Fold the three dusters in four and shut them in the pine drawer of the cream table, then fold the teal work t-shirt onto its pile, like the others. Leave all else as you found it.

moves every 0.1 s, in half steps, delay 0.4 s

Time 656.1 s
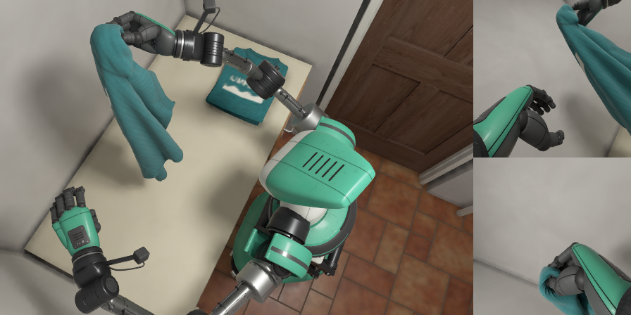C569 R439637362434458437431500572000t514540624i522551626m502548626r488546621l472587610e525729399 L414698293468571563531571437045t515483624i521423625m504423625r487423622l473421609e480746220

hold
hold
hold
hold
hold
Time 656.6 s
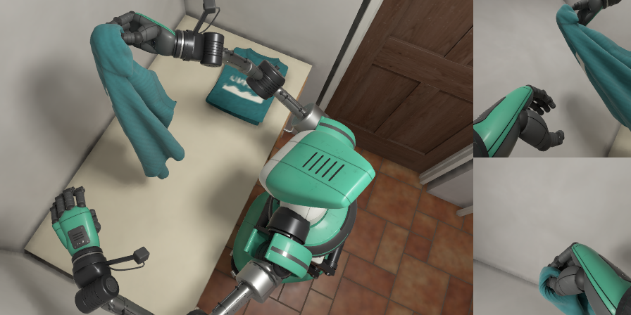C569 R439637362434458437431500572000t514540624i522551626m502548626r488546621l472587610e525729399 L414698293468571563531571437045t515483624i521423625m504423625r487423622l473421609e480746220

hold
hold
hold
hold
hold
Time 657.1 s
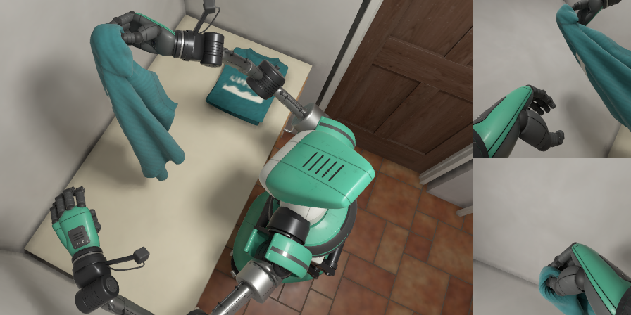C569 R439637362434458437431500572000t514540624i522551626m502548626r488546621l472587610e525729399 L414698293468571563531571437045t515483624i521423625m504423625r487423622l473421609e480746220

hold
hold
hold
hold
hold
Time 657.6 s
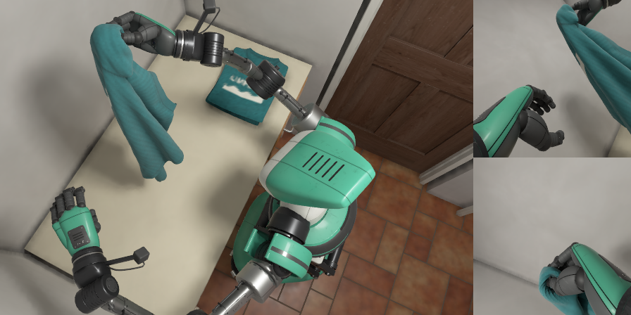C569 R439637362434458437431500572000t514540624i522551626m502548626r488546621l472587610e525729399 L414698293468571563531571437045t515483624i521423625m504423625r487423622l473421609e480746220

hold
hold
hold
hold
hold
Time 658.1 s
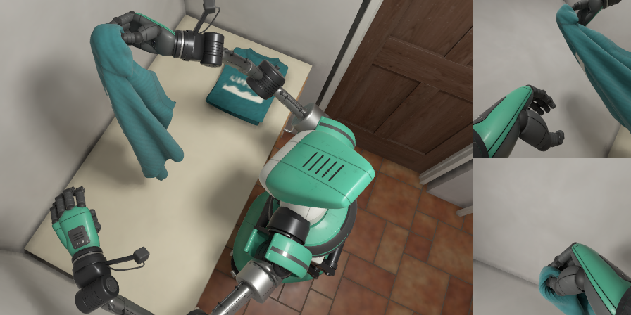C569 R439637362434458437431500572000t514540624i522551626m502548626r488546621l472587610e525729399 L414698293468571563531571437045t515483624i521423625m504423625r487423622l473421609e480746220

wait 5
R503498500499498502500 L500502500502498494500t500505500i500495500m500495500r500495500l500496500
R503498500499496502500 L500508500505494486500t500507500i500492500m500493500r500493500l500493500
R503498502500494500500 L497514500507488478500m500494500r500494500
R503498502500492500500 L497518500509484474500
R504498501500492500500 L497520500510482473500l500499500
R504498501500492500500 L494526501510482470500
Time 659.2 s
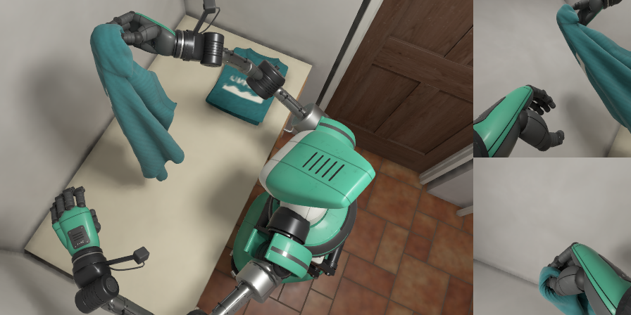C569 R439637362434458437431500572000t514540624i522551626m502548626r488546621l472587610e525730400 L414698293469571563532571437046t515484624i521423625m504423625r487422622l473421609e480746220

R506498502499492502500 L492528501510484470500
R506498502499492502500 L492532501510484470500
R506498499500492500500 L492534504510484470500
R506498499500492500500 L489536504510484470500
R507498500500492500500 L489540504510484470500e511506488
